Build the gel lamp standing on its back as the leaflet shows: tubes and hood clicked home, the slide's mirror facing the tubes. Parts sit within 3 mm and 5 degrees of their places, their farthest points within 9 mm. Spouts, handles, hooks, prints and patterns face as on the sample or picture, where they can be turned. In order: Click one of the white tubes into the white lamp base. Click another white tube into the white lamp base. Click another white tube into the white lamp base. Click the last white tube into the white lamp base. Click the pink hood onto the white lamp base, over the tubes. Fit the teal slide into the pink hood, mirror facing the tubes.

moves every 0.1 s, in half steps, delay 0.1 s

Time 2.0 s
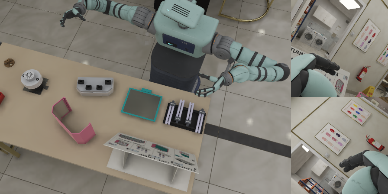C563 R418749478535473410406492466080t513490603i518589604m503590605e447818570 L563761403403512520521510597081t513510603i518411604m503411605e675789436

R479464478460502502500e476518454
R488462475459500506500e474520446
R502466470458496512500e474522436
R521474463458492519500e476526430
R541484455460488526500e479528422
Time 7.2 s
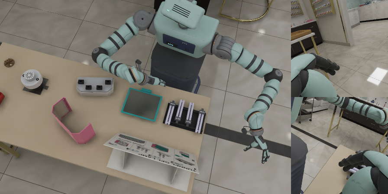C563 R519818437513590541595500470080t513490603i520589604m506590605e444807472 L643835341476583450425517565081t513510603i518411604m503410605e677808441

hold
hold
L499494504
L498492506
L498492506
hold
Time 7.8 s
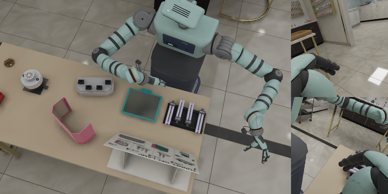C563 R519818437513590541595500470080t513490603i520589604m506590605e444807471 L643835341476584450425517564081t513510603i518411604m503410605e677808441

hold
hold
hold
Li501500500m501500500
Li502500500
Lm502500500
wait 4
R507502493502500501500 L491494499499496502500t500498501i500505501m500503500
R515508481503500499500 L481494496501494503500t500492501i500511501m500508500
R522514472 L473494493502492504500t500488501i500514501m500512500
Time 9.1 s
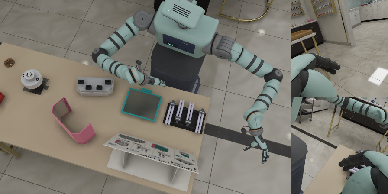C563 R520818436513590542595501470080t513490603i520589604m506590605e445807471 L642834341477583450424517563081t513510603i520412605m506411605e676808441

R528518466503500499500t500502501i500495501m500497500 L468492493503490507500t500489501i500512500m500512500
R532520461504500498500t500508501i500489501m500492500 L464492489503488507500t500491500i500511500m500512500
R534522458504500498500t500512501i500486501m500488500 L457492488503486507500t500495499i500505500m500512500
R533524455504500498500t500511501i500488500m500488500 L456490486503484507500t500497498i500504500m500505500
R533524455t500509500i500489500m500488500 L455490488504484508500t500492499i500503500m500505500
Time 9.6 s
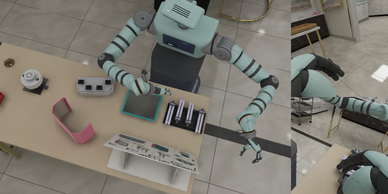C563 R528824425514588546596501470072t513495604i520578606m506582605e454809462 L633834337478583450417511555052t513495605i520431606m505429605e670811431

R533524455501500498500t500505499i500491500m500488500 L456490489504486508500t500495500i500504500
R532522457501500498500t500503498i500496500m500495500 L459492489503488507500t501477497i499514498m500514497
R528520463501500498500t500508499i500498500m500495500 L465492491501490506500t500497500i500501500m500501500
R522516472501500498500t500505500i500496499m500496499 L470492494501490506500
R518512478501502498500t501523497i499487498m500487497 L478494497501492506500
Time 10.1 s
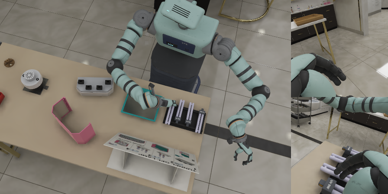C563 R536830414515586549596500471049t513506605i520567606m505568605e466809454 L623833334479584450411504545028t513481604i519440605m506440604e658816421

R514508483t500503500i501500500m500499500 L484494499501496503500
R507502493i500504501m500503501 L490494500
L496496502500498500500
R499498502
hold
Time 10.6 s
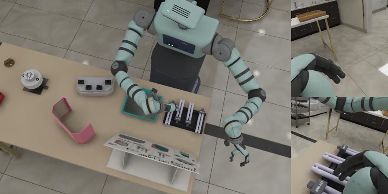C563 R540833409516585550596500470038t513514604i520565606m506565605e471809452 L619832332479583449408501540039t513487604i520435606m505435605e654818418

L501496503
R499496504
hold
R504506508500498500500
R513520514
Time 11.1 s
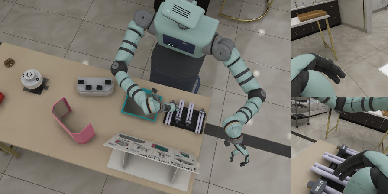C563 R540834409516586549595500470039t513513604i520565606m506566605e471809452 L619832332479583449408501540039t513487604i520435606m505435605e654818418

R518530520
R516534523500498500500
R510530521t500505500i500494500m500495500
R506524519
R504514512t500505500i500494499m500495500
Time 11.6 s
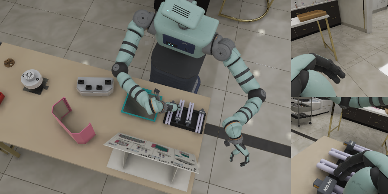C563 R544842413515585550596500472037t513514604i520564606m506565605e471814453 L619832332479583449408501540039t513487604i520435606m505435605e654818418

R500504507t500504500i500493500m500495500
Rt500499500i500499500m500495500
Rt500501500i500499500m500499500
Rt500509499i500496499m500498499
Rt501518496i499492498m499495498
Rt502522494i499490497m499492497
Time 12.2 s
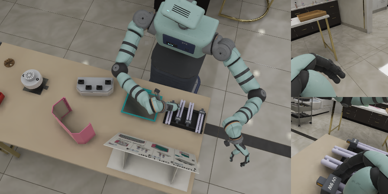C563 R544844414515585550596500472027t513518605i520558606m505559605e471816454 L619832332479583449408501540039t513487604i520435606m505435605e654818418

hold
Rt502521494i499488497m500490497
R499496504
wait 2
R499476504
R499456504
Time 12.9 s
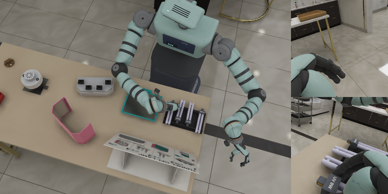C563 R544843414515585550596500472026t513519604i520558606m506558605e471816454 L619832332479583449408501540039t513487604i520435606m505435605e654818418

R499446502e503480492
R499442502
R498454503497500501500
R495470504494500501500
hold
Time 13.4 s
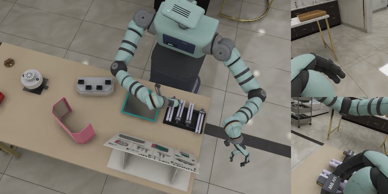C563 R544831414514586549596500472026t513519604i520558606m506558605e470810453 L619832332479583449408501540039t513487604i520435606m505435605e654818418

R496494502
hold
hold
hold
B499495501
B496486502
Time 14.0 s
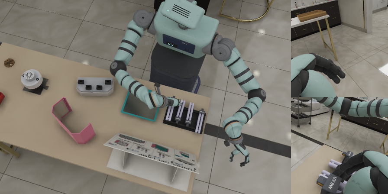C563 R544830414514587548596500472026t513519604i520558606m506558605e469809453 L619832332479583449408501540039t513487604i520435606m505435605e654818418

B493477504
B490468506
R497494508497500501500 B488459508
R499496504 B486452509
B484446509
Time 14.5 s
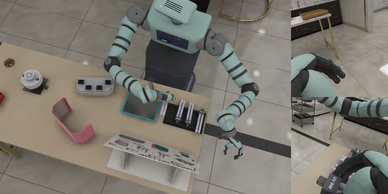C563 R534830424513587548597500474026t513519604i520558606m506558605e459809461 L611832343480583449408501538039t513487604i520435606m505435605e644818429

B483441510
B482438511
B482436512
B482436511
B482438511
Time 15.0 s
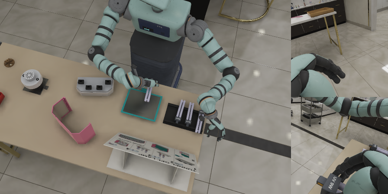C563 R512830444511587548597500478026t513519604i520558606m506558605e435809478 L591832367482583448406501534039t513487604i520435606m505435605e622818454

B483441511
B484444510
B485449509
B487457508
B490465506
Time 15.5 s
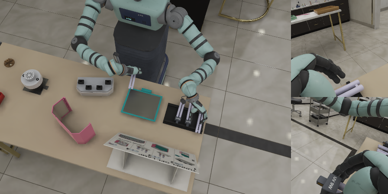C563 R491830461509587548598500481026t513519604i520558606m506558605e411809493 L573832387484583447405501531039t513487604i520435606m505435605e598818477

B492473504
B495483503
B498492502
hold
hold
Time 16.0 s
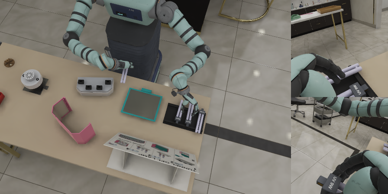C563 R479830471509587548599500483026t513519604i520558606m506558605e401809500 L563832398485583447404501529039t513487604i520435606m505435605e589818486

hold
hold
hold
hold
hold
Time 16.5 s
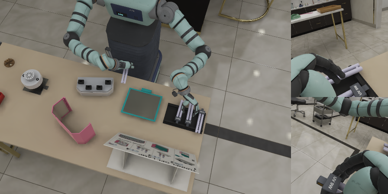C563 R480830470508587548599500483026t513519604i520558606m506558605e401809500 L563832397485583447404501529039t513487604i520435606m505435605e589818486

hold
hold
L502500508499496502500
L505506511498494503500
L503504507499496502500
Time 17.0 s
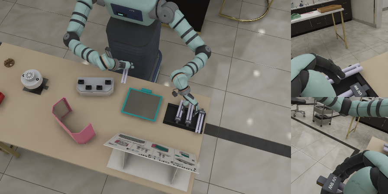C563 R480830470508587548599500483026t513519604i520558606m506558605e401809500 L564833398485583447404501528039t513487604i520435606m505435605e589818487

Rt503521494i498488497
hold
hold
L504512491
L508528478
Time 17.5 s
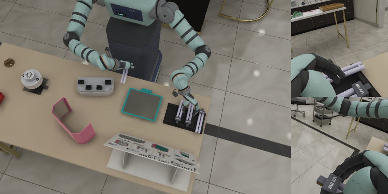C563 R480830470508587548599500483026t513519605i520558606m506558605e401809500 L564834398485583446403500526039t513487604i520435606m505435605e589819487

L505534475
L502532477t500498500i500503500m500503500
L498526482t500496500i500505500m500505500
L495518489t500496500i500505500m500505500
L498508496t500496500i500506500m500505500
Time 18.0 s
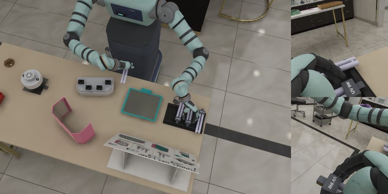C563 R480830470508587548599500483026t514519605i520558606m506558605e401809500 L565843391485583446403500526035t513485604i520437606m505437605e586821485

Lt500496500i500506500m500505500
Lt500501500i500501500m500505500
L498496503500498500500t500496499i500503499m500502499
Lt501487497i500506498m500504498
Lt501479495i499509498m499507497
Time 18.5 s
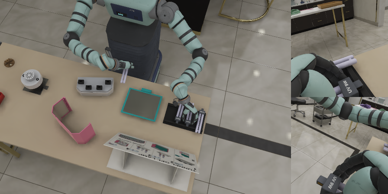C563 R480830470508587548599500483026t514519605i520558606m506558605e401809500 L565845390486583446403500525029t513484605i520442606m506442606e585822485

R496496502 L499492502t501479495i499510498m499508497
R489492495492500502500 L501470503t502479495m499509497
R477486487484498501500 L498444503498502499500i499511497m500510497
R471484485480498501500 L487426505499508494500e499472484
R468484483477498501500 L477424508499512487500e499470484
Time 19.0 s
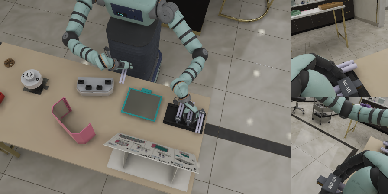C563 R477829468507590543599500484026t514519605i520558606m506558605e400808500 L565839390486583446403500526027t513481604i520442606m505442605e585820484

R465484481474498502500 L468444512496518481500
R462482478473498503500 L460472512497522476500
R462480478473498503500 L456486511497526473500
R462482478472498502500 L455492513497526473500
R462484481471496504500 L455494513495526475500
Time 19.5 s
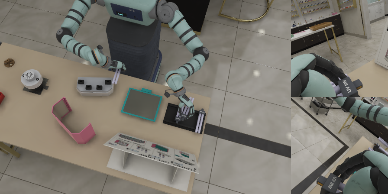C563 R469826462505597523599498486026t514519605i520558606m506558605e392803502 L557828392491584446410516540027t513482604i520443606m506442605e585816482

R462484481471496504500 L455492513495526475500
R462484481472498502500 L455492513497526473500
R463486484472498502500t501521494 L455492513497526473500
R463486487472498502500 L454492514495526475500e498488492
R465486488471498504500 L455492513495526475500
